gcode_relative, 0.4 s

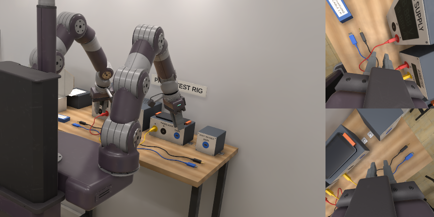R 492 -158 118, 26 -21 -94, -53 -85 4, 23. L 468 242 87, 25 28 -92, 86 -51 8, 23. Base. Camera -783 -817 657, 82 48 -31, 53 -84 9

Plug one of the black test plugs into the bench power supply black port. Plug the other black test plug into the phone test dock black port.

T1 G91 G1 X-9.0 Y-29.0 Z-9.6 A2.2 B-1.1 C-15.8 S22.9
T2 G91 G1 X-10.0 Y21.9 Z-1.1 A-0.1 B-0.5 C10.5 S22.9
